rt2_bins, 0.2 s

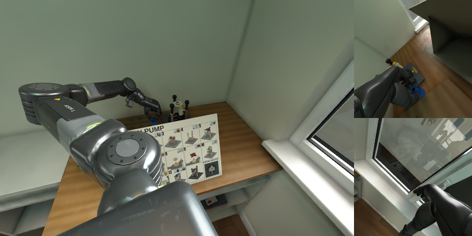R 439 -211 1309, 0 0 -100, 100 0 0, 96, tips 15 -12 123, 21 106 124, 4 106 125, -13 107 122, -28 104 102. L 154 658 979, 1 0 -100, -97 25 -1, 10, tips 15 -32 124, 24 -56 125, 6 -57 125, -10 -41 58, -21 -41 53. Base. Head 65 41. Camera 24 78 1484, 32 69 -65, 91 -42 0

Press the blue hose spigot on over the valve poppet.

0 128 128 128 128 128 128 0 128 128 128 128 128 128 128 128 128 128 128 128 128 128 128 154 130 154 128 128 149 255 128 127 128 128 128 128 128 129 128 128 127 127 128 127 127 128 128 128 128 128
